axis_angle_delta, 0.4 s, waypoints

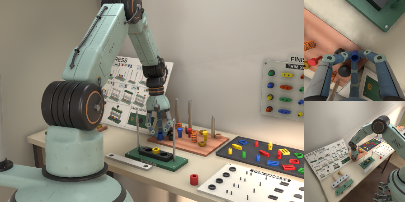R 511 -41 40, -10 -11 -99, 21 97 -13, 22, tips 0 -17 147, 17 10 147, -17 10 147. Base. Camera -826 -505 610, 89 33 -30, 34 -94 -3

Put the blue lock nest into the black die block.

position: 0.0 0.0 0.0; gripper: 0.5; thumb: 0.0 1.1 -0.5; index: -1.2 -0.8 -0.6; middle: 1.3 -0.8 -0.7
